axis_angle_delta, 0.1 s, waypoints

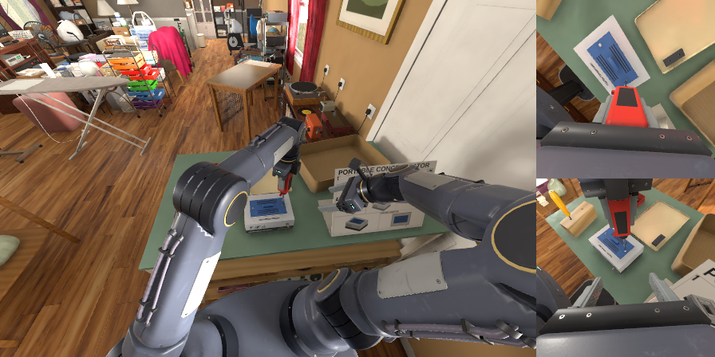R 333 -291 254, 47 44 -76, 68 -74 0, 84. L 453 -180 233, 0 0 -100, 69 -72 0, 42. Base. Camera 39 -12 737, 66 -16 -74, -24 -97 0

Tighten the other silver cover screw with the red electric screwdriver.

right position: 0.0 0.0 0.0; rotation: -0.63 0.09 0.77 0.9
left position: 0.0 0.0 -0.8; rotation: -0.16 -0.17 -0.97 0.8; gripper: 2.8
base: 0.0 0.0 0.0
